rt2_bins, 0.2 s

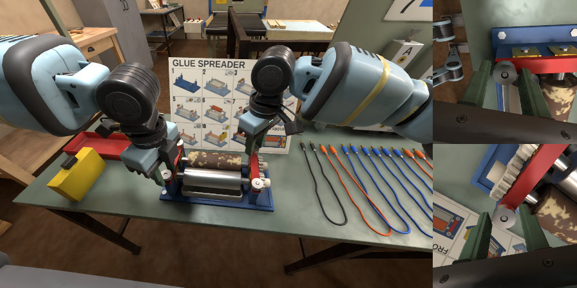R 514 -68 108, 1 -1 -100, -74 68 -1, 35. L 403 151 108, 0 0 -100, 96 -27 0, 35. Base. Head 6 46. Camera 206 8 427, 69 7 -72, 10 -100 0

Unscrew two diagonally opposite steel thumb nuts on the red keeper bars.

0 128 128 128 130 129 45 174 128 128 128 128 128 45 174 128 128 128 128 128
